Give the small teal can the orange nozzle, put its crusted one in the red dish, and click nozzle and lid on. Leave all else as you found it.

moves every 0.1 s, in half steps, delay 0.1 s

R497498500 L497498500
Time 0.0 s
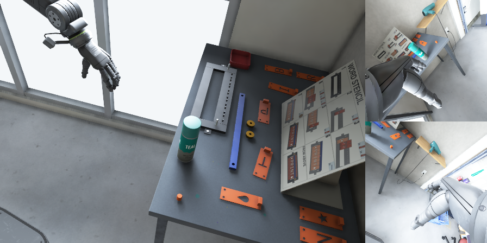C546 R410642321500600500590500456081t513490603i518589604m503590605r489590602l476588586e368556272 L452647422500600500410500544081t513510603i518411604m503410605r489410602l476412586e366585463

E490503
E464510
R497500497 L497498497 E432519
R497500497 E405526
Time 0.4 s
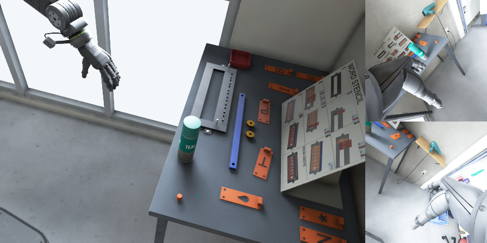C546 R410642321500600500590500456081t513490603i518589604m503590605r489590602l476588586e368555272 L452647422500600500410500544081t513510603i518411604m503410605r489410602l476412586e366585463

E397529
E410525
E441517
hold
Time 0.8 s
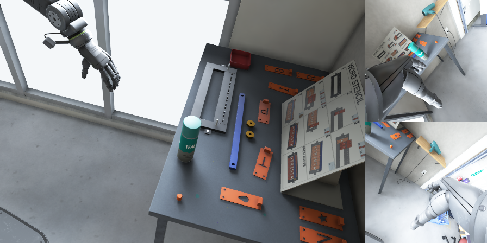C546 R410642321500600500590500456081t513490603i518589604m503590605r489590602l476588586e368556272 L452647422500600500410500544081t513510603i518411604m503410605r489410602l476412586e366585463

hold
hold
hold
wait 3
B500503499
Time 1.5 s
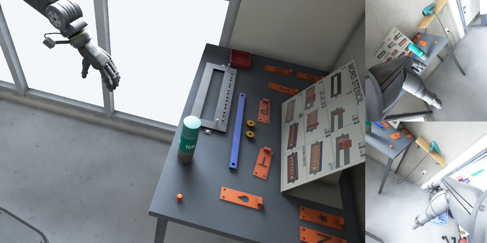C546 R410642321500600500590500456081t513490603i518589604m503590605r489590602l476588586e368556272 L452647422500600500410500544081t513510603i518411604m503410605r489410602l476412586e366585463

B501509498
B501516496
B502522495
B502529493
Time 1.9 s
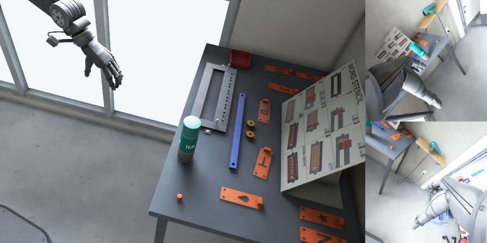C546 R412642324500600500589500455081t513490603i518589604m503590605r489590602l476588586e370556274 L455647425500600500411500545081t513510603i518411604m503410605r489410602l476412586e369585466

B503535492
B503540490
B503544489
B504549488
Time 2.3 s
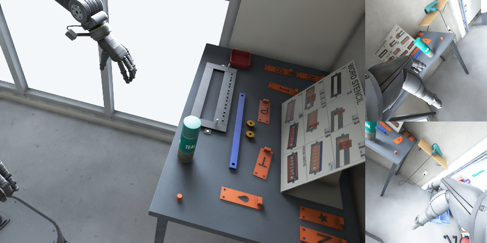C546 R419642335500600500588500453081t513490603i518589604m503590605r489590602l476588586e375556285 L465647435500600500412500547081t513510603i518411604m503410605r489410602l476412586e379585477

B505554487
B505557486
B504560486
B505562485
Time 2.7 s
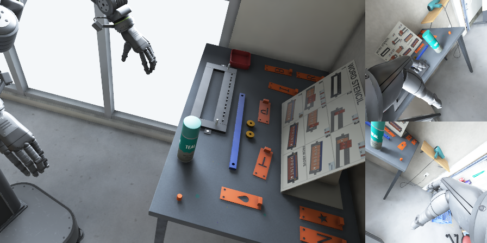C546 R431642351500600500586500449081t513490603i518589604m503590605r489590602l476588586e384556303 L480647449500600500414500550081t513510603i518411604m503410605r489410602l476412586e395585494

B505563485
B505564485
B505564485
B506563484
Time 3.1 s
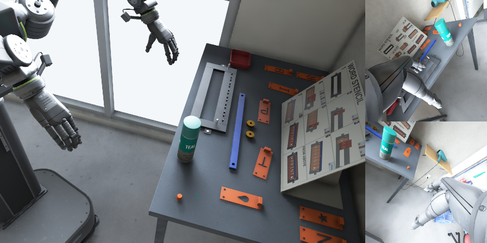C546 R444642370500600500584500446081t513490603i518589604m503590605r489590602l476588586e396556323 L498647465500600500416500554081t513510603i518411604m503410605r489410602l476412586e414585514

B505562485
B505560485
B505557486
B505554487
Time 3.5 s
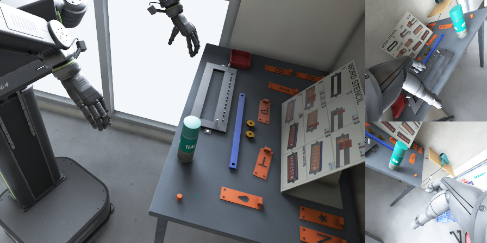C546 R458642387500600500581500442081t513490603i518589604m503590605r489590602l476588586e408556342 L516647480500600500418500558081t513510603i518411604m503410605r489410602l476412586e435585532

B504550488
B503545489
B503539491
B503534492
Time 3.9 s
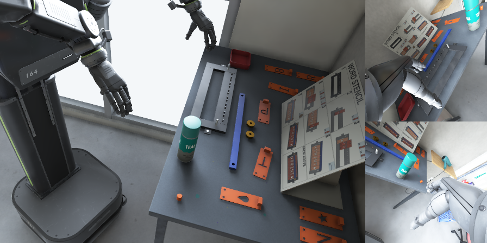C546 R470642400500600500579500439081t513490603i518589604m503590605r489590602l476588586e418556357 L531647491500600500420500561081t513510603i518411604m503410605r489410602l476412586e453585546

B502529493
B501523494
B501516496
B501509498
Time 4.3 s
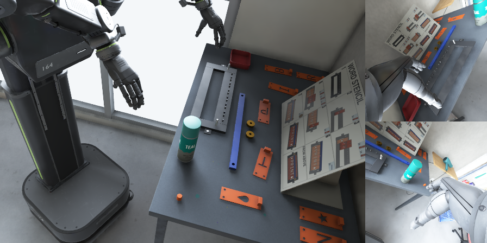C546 R477642407500600500578500438081t513490603i518589604m503590605r489590602l476588586e425556366 L539647497500600500422500562081t513510603i518411604m503410605r489410602l476412586e463585554

hold
hold
hold
hold
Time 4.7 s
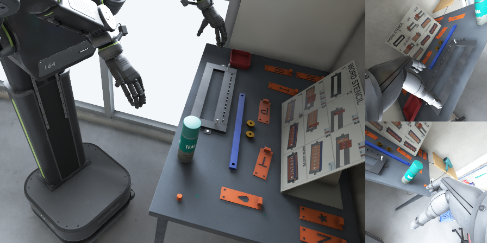C546 R477642407500600500578500438081t513490603i518589604m503590605r489590602l476588586e426556368 L540647497500600500422500562081t513510603i518411604m503410605r489410602l476412586e465585556

hold
hold
Lr500504501
Li501500500m501500500r500524499l501513505
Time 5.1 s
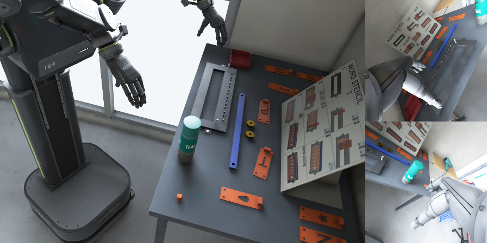C546 R478642407500600500578500438081t513490603i518589604m503590605r489590602l476588586e426556368 L540647497500600500422500562081t513510603i518411604m503410605r489410602l476412586e465585556

Li502500500r501550481l504539502
Lm502500500r502548459l506552481
Lr502527457l504538461
Ll502514467
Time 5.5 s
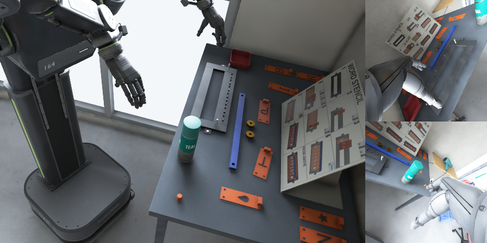C546 R477642407500600500578500438081t513490603i518589604m503590605r489590602l476588586e426556368 L540647497500600500422500562081t513510603i520411604m505410605r491465572l481462578e465585556

Ll500501483
Ll500500497
R500504494504500496500 L498498490r500500499l501500498
R512514486514500488500 L499496468500504500500
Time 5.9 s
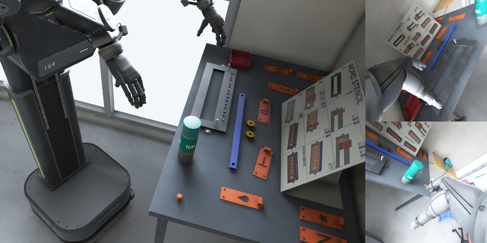C546 R478642407500600500578500438081t513490603i518589604m503590605r489590602l476588586e426556368 L540647497500600500422500562081t513511603i520411604m506410605r491467556l482468553e465585556

R523526475526500479500 L501496440500508500500
R529534469533500473500 L500494410500514500500l500500499
R531536465535502471500 L497494390500516500500
R531538467535502469500 L493492376500518500500
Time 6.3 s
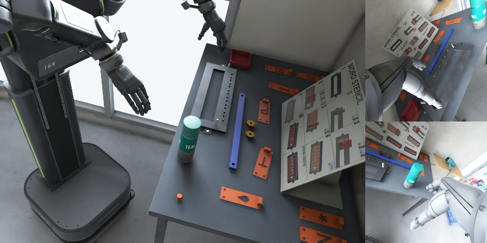C546 R482646404511599513578500438081t513490603i518589604m503590605r489590602l476588586e425560361 L541647487499600500425499566081t513511603i520411604m506410605r491467556l482468551e471585555

R531538469535502469500 L489492370500518498500
R531538469535500469500 L485492368498518498500
R531538469535500469500 L481492366498518498500
R533540467537500469500 L477492365498520500500
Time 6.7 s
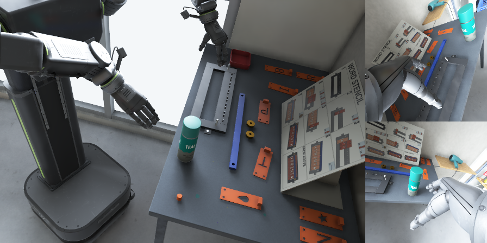C546 R488652400526591532578500437081t513490603i518589604m503590605r489590602l476588586e423572348 L539646466500600501432499573081t513511603i520411604m506410605r491467556l482468551e487592550

R533540467537502469500 L473492365498520500500
R533540467537502469500e456640431 L471492367498520500500e614638395
R531540471535502471500e446662437 L469492371498518498500e599616380
R529538475533500471500e429700448 L467490377498518498500e583580380
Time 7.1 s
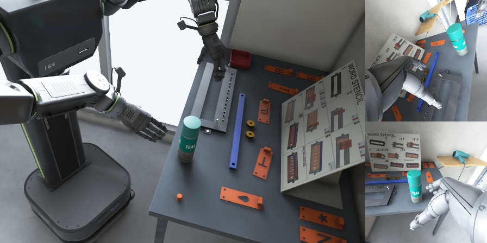C546 R495658395540577550578500437081t513490603i518589604m503590605r489590602l476588586e418590336 L536645445499600500441499580081t513511603i520411604m506410605r491467556l482468551e506612538

R527536473533500473500e411742472 L465490381500516498500e569542384
R527536467531502471500e396766506 L465492383500518498500e561514385
R529540459531504471500e397752540 L465492381500518498500e553494385
R531544455533506469500e411712564 L463492377500518500500e547480385
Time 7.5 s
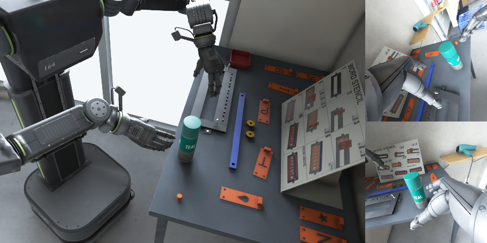C546 R501663393549560563578501438081t513490603i518589604m503590605r489590602l476588586e406625330 L531644425500600500449499586081t513511603i520411604m506410605r491467556l482468551e519622519

R533546457535506469500e432666574 L465492375498518500500e539464385
R533546461537506469500e454628573 L467494383498518500500e531456393
R533544465537504469500e472600569 L469496395498516500500e522454405
R533542469535504469500e488582564 L476508421498512498500e512462430
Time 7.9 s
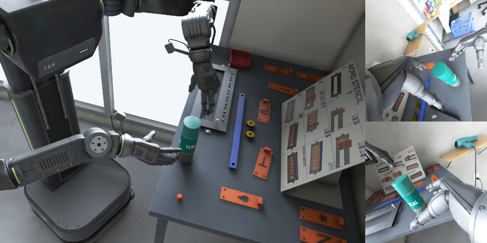C546 R506670387558539572577501437081t513490603i518589604m503590605r489590602l476588586e394654339 L526643405500600501458499591081t513511603i520411604m506410605r491467556l482468551e526618500

R531540471533504471500e499566558 L483520446498508498500e507472456
R524528479523504477500 L491522472e504482480
L496514488e500494492
R504504496506502494500
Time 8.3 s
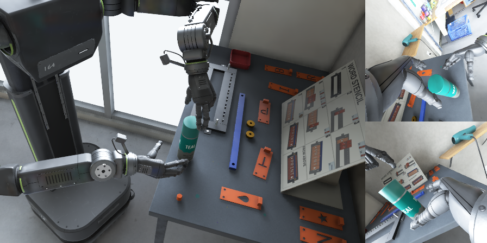C546 R511675382563518576577500436081t513490603i518589604m503590605r489590602l476588586e393665348 L523646396500600500462500592081t513511603i520411604m506410605r491467556l482468551e528612491

R500500500 L498500500
hold
hold
hold
hold
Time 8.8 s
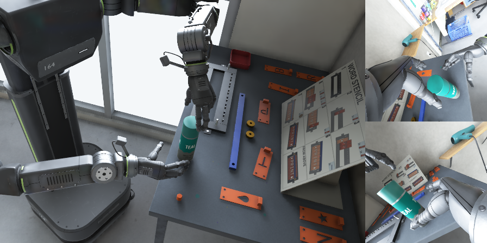C546 R512675382564515576576500436081t513490603i518589604m503590605r489590602l476588586e393666350 L523646395500600500462500592081t513511603i520411604m506410605r491467556l482468551e528612491

L496498502
R496496502
hold
hold
R498498500
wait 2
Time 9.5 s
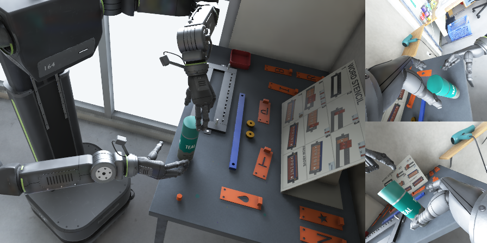C546 R512675382564515575576500435081t513490603i518589604m503590605r489590602l476588586e393667350 L523646395500600500462500592081t513511603i520411604m506410605r491467556l482468551e528612491

R512502516t500504501i500496501m500496500r500496500l500497502 L498510502t500496501i500507501m500504500
R527506531t500510501i500490501m500490500r500490500l500493504 L500522502t500490501i500508501m500510500
R541510551500502500500t500507502i500496501m500497500r500494500l500496502e543538553 L500532502500502502500i500507500m500511500
R549514559t500519502i500491501m500494500r500494500l500495502e550546569 L502538502i500505500m500505500
R552512563t500503500i500497500r500497500e550544577 L500538502t500497500i500502500m500502500l500499499
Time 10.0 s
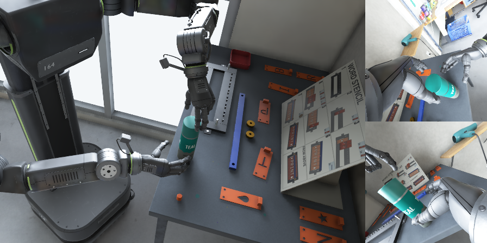C546 R515676386564515575576500435073t513497605i518582606m503583605r490582602l476582589e397669353 L523649396500600500462500593070t513502604i520419605m505419605r491467556l482468551e528614491

R547512561t500507500i500496500m500497500e550536573 L498536500500500500500t500487501i500507501m500506500r500499498l501500498
R539510553t501520498i500489500m500493500l500502499e544528565 L496532500t500499500i500501500m500501500r500499500l501500500
R531508541t500495499i500502500m500499500e535522555 L496526500
R521504528t500503500i500498500m500497500r500495500l500499501e523514537 Lm500498500r500500501
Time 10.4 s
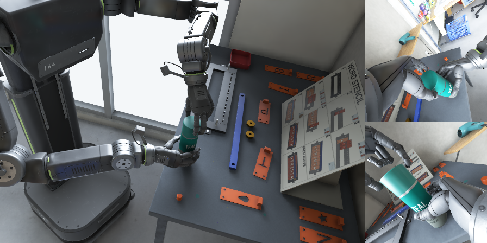C546 R524678396564515575576500435054t513510606i518574606m503578605r490579602l477577591e404675365 L523655396499600500463500593057t513494605i520425606m505424605r491466555l482467550e527616492

Rt499486499i500506499m500502500r500499500l499503499e512506520
Rm500502500r500501500
Rt500492499i500504499
hold
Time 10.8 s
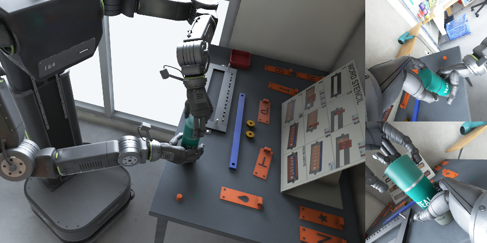C546 R527679399564515575576500435063t512503605i518578606m503578605r490578602l477579590e407677369 L523657396499600500463500593064t513499604i520423605m505422605r491466556l483467550e527617492

L498500500
hold
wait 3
Rt500504500i500494500m500495500r500495500l500496502 Lt500494500i500505500m500505500
hold
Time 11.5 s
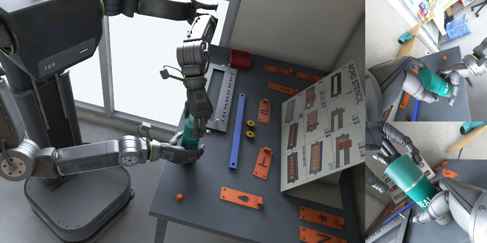C546 R527679399564516575576500435066t513500605i518579605m503578605r490579602l476580590e407677369 L523657396499600500462500593064t513499604i520423605m505423605r491466556l483467550e527617492

Ri500494500m500495500r500495500l500496501 Lt500494500i500505500m500505500
Rt500504500i500494500m500495500r500495500l501495501 Lt500495500i500505500m500505500
Ri500494500m500495500r500495500l500499500 Lt500495500i500505500m500505500
Rt500504500i500495500m500495500r500495500 Lt500495500i500505500m500505500
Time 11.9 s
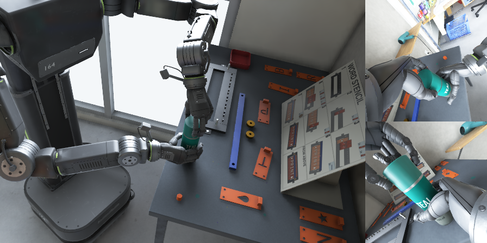C546 R527679399564516575576500435053t513505605i518570605m503571605r490571602l477574592e407677369 L523657396499600500462500593050t513492604i520430605m505429605r491466556l483467550e527617492

Rt500504500i500495500m500495500r500495500 Lt500501500i500505500m500499500
Rt500504500i500495500m500495500r500495500 Lt500492500i500503500m500504499l500500499
Rt500504500i500495500m500495500r500501500 Lt501475496i499510499m500511498r500500498l500500498
Rt500504500i500495500m500495500r500502500 Lt503461489i499517497m499518495
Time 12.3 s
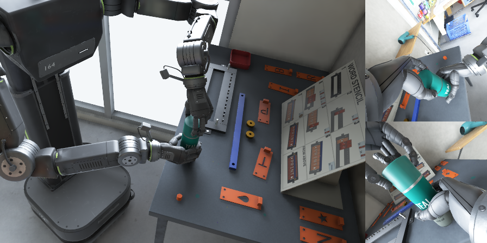C546 R527679399564516575576500435043t513509605i518564605m504565605r490567602l477575591e407677369 L523657396499600500463500593047t513491605i520433605m505431605r491466555l482467550e527617492

Rt500504500i500501500m500495500 Lt504460487i498519496m499519495r500500497l501500498
Rt500504500i500501500m500499500 Lt504460485i498521495m500522493l501500498
R496498500t500505500 L498500498r500500498
Rt500506499i500496500m500497499r500499500l500499500 Lt503461486r500500498l500500498
Rt502520495i500487497m500491497r500497500l500498501 Lr500500498l500500498
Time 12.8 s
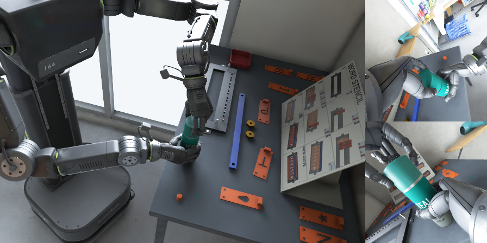C546 R527679399564516575576500435037t513514605i518564605m504563606r490569602l477575591e407677369 L523657396499600500462500593043t514488604i521433605m505431605r492466552l483467547e527617492

Rt503533489i500480495m500487496r500495499l500497501
Rt504535486i499479494m500487495r500494499 Lm499522494r500500498l500499498
Ri499479494m500486495r500494499l500499500
hold
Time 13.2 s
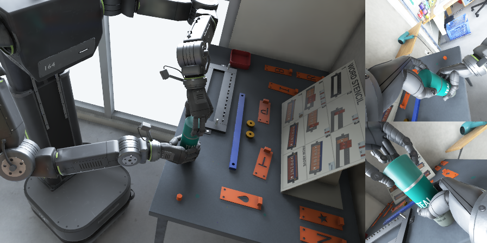C546 R527679399564515575576500435028t513520603i517561604m503560605r489565602l477572592e407677370 L523657395499600500462500593043t514488604i521433605m505431605r492466549l482467545e527617492

Lr500499499l500499499
Rl500499500
hold
Lr500499499l500499499
R496504498 L498498500
R496508498e500500502 L498494500
Re500500502 L498490500
L498482500
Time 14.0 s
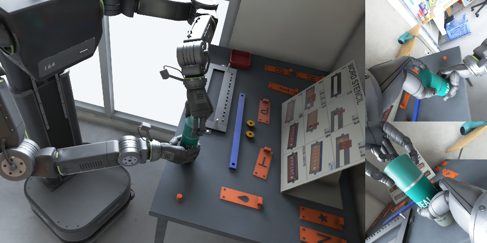C546 R527679399564515575576499435027t514520603i518560604m503559605r489565602l477572592e407677370 L523657395499600500462500593043t514488604i521434605m505431605r492465547l482465543e527617492

Rt501531488r500495499l500499500 L496470500
L496454500
L500442502
Rt500528490i499483496m501493498r501495500l501497501 L510432506500498500500
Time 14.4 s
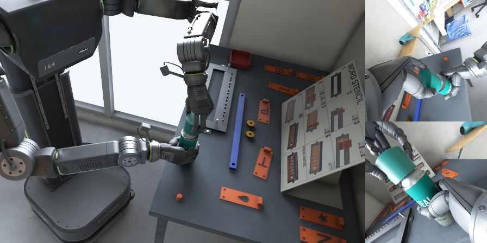C546 R526680399564515575576500435021t515523602i518558603m503555604r489562601l477572592e407677370 L523653396500600500462500593043t513488604i521434605m505431605r492465547l482465543e527616492

L540442517500494500500
L571466532500490500500
L595500544500486498500
Rt499528489r500495499l500498500 L603530548500486498500e493508546
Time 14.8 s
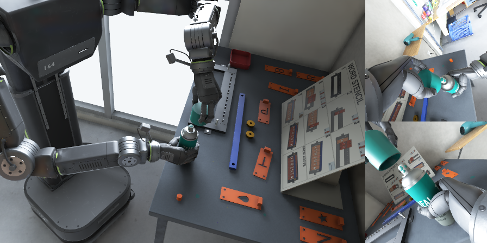C546 R526680399564516575576500435021t514523602i517558604m504554604r490561602l477572592e407677370 L529644398499600500460500592043t513488604i521434605m505431605r492465547l482465543e527612494

L591566542500486498500
L569592532500490498500
Rt499527490r500495499l501497500 L543614521
L522624511500496498500
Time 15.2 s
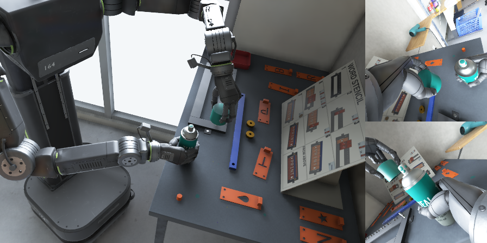C546 R526680399564516575576500435020t514523602i517558604m504554604r490560602l477572592e407678370 L544653405500600500454500589043t513488604i521434605m505431605r492465547l482465543e526615500

L508628506
L500622502
Rl500497500 L498608500e496538490
L498592500500500500500
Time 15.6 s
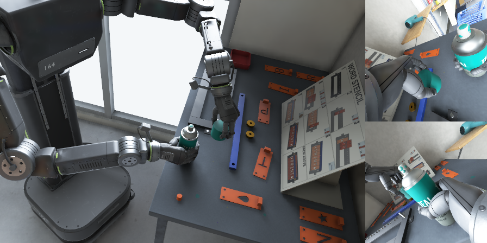C546 R526680399564516575576500435020t514523602i517558604m504554604r490560602l477571592e407678370 L547673406500600500452500588043t513488604i521434605m505431605r492465547l482465543e525623501

L498570500
Rr500494498l500496501 L496552500
L496530500
hold
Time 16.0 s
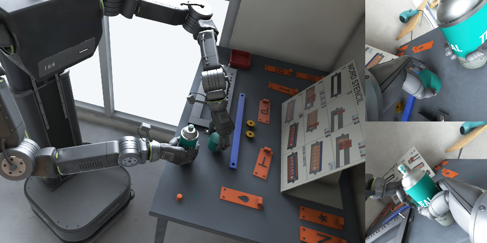C546 R526680399564515575576500435020t514523602i517558603m504554604r490560602l477570591e407678370 L547686406500600500452500588043t513488604i521434605m505431605r492465547l482465543e525628500

hold
Rt499527490l501497500 L498500500
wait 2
Lt501479496i498511499m501512498
Lt499500500i500501500m500501500
Lt500501500i500499500m500499500
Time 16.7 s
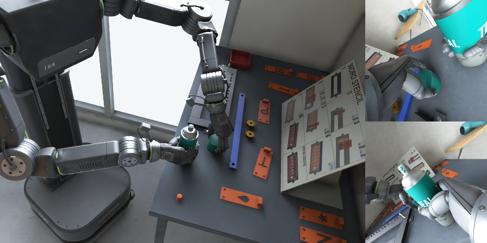C546 R526680399564515575576500435020t513523602i517558603m504554604r489560602l477570591e407678370 L547688406500600500452500588044t513489605i520433605m505431606r492465547l482465543e524629500

Lt500501500i500499500m499498500
Rt498527491i501483496 Lt501501500i500498500m500498500
Lt500501500i500497500m500498500
Lt500508500i500492500m500493500r500501503l500501503
Lm500493500
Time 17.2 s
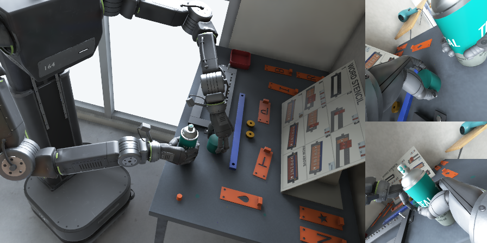C546 R527680399564515575576500435021t513522603i518557604m504553604r489560602l477570591e407678370 L547688406500600500452500588051t513492605i521429605m505427606r492465547l482465543e524629500

Lt500504500i499497500m500496500r500502504l501502505
Lm500501500r500501504l500500503
L498484498t500499500l500500501
L498460498r500499503l500500501
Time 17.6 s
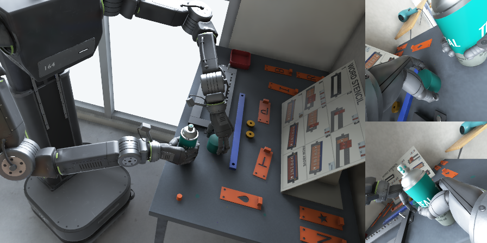C546 R527680399564515575576500435021t513522603i518557604m504553604r490560602l477570591e407678370 L547688406500600500452500588062t513498605i520424606m505423606r492467553l482466548e524629500

L498428498l501501502
L498400500
L494380498l500500501
L490368496l500500501e508444500
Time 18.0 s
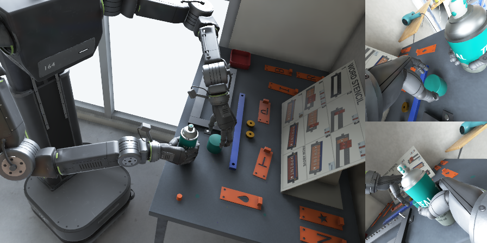C546 R527680399564515575576500435020t513522603i518557604m504553604r490560602l477570591e407678370 L547677406500600500452500588061t513498605i520425606m505424606r492466555l482467549e525625501

L476364489500502500500e508446494
Rt499528490i499485496m500496498l499497500 L458370481502506500500e508450484
Re502498500 L431386468502510500500e509458470
L409410456502512500500
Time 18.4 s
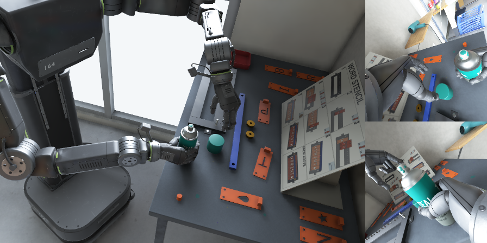C546 R527680399564515575576500435020t513522602i518557604m504553604r490560602l477569591e407677370 L543655404500600500453500588061t513498605i520425606m505424606r492466555l482467550e526617501

Rl499496501 L397440450500514500500
L397468450500514500500
L417496460
L443524473500508502500
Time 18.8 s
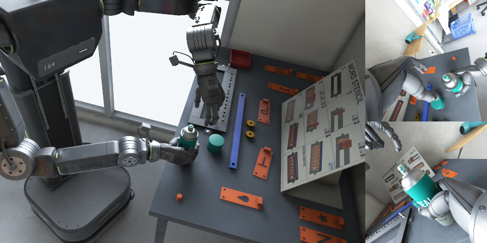C546 R526680399564515575576500435020t513522602i518557604m504553604r490560602l477569591e407677370 L528646397501600500460500592061t513498605i520425606m505424606r492466555l482467550e527613493

L470534487500504502500
hold
hold
hold
